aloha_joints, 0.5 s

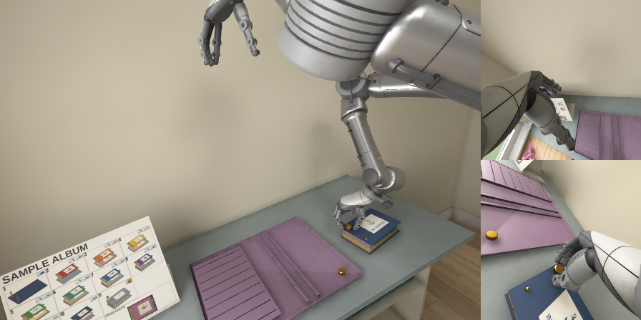R joints 90 36 -126 126 -160 71 -44, 465 -152 63, 4 0 -100, 100 5 4, 27, tips 15 29 135, 26 72 135, 7 73 135, -11 43 72. L joints 113 43 -58 79 80 -101 59, 691 75 706, 0 0 -100, -100 0 0, 104, tips 9 10 133, 25 -112 135, 6 -113 135, -11 -113 131. Torso joints 811. Base. Camera 379 609 690, 51 -77 -38, -86 -48 -18
[1.971, 0.751, -1.017, 1.386, 1.399, -1.761, 1.034, 1.00, 0.009, 0.010, 0.133, 0.025, -0.112, 0.135, 0.006, -0.113, 0.135, -0.011, -0.113, 0.131, 1.576, 0.634, -2.201, 2.207, -2.785, 1.232, -0.760, 0.26, 0.015, 0.029, 0.135, 0.026, 0.072, 0.135, 0.007, 0.073, 0.135, -0.011, 0.043, 0.072, 0.811, 0.000, 0.000, 0.000]

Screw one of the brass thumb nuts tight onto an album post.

[1.972, 0.751, -1.017, 1.386, 1.399, -1.761, 1.034, 1.00, 0.009, 0.010, 0.133, 0.025, -0.112, 0.135, 0.006, -0.113, 0.135, -0.011, -0.113, 0.131, 1.570, 0.632, -2.190, 2.196, -2.760, 1.245, -0.747, 0.15, 0.016, 0.034, 0.134, 0.026, 0.066, 0.135, 0.007, 0.067, 0.135, -0.011, 0.043, 0.072, 0.811, 0.000, 0.000, 0.000]
